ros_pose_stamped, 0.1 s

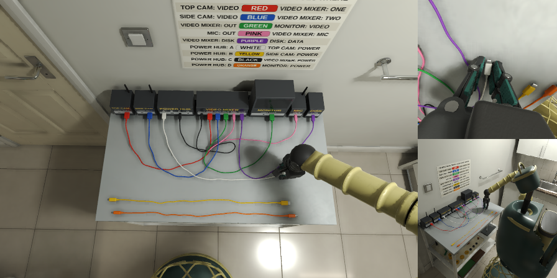R 603 -430 19, 1 -1 -100, -100 -7 -1, 22. Base. Camera 371 -115 1119, 33 -1 -94, -4 -100 0
pose: {position: {x: 0.6026, y: -0.4304, z: 0.0192}, orientation: {x: 0.733, y: -0.680, z: 0.005, w: 0.001}}
gripper: {position: 0.0221}
base: {forward: 0.0000, left: 0.0000, turn_left: 0.000}

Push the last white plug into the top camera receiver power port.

pose: {position: {x: 0.6014, y: -0.4159, z: 0.0197}, orientation: {x: 0.733, y: -0.680, z: 0.004, w: 0.000}}
